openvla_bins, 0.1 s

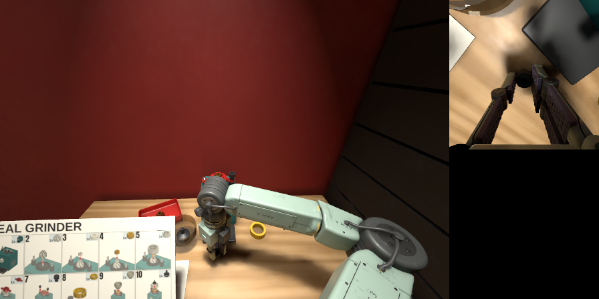R -27 329 529, 0 88 47, 68 -35 64, 23. Base. Camera 577, 0 -88 -47

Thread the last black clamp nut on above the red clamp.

128 128 128 128 128 128 33 128 128 128
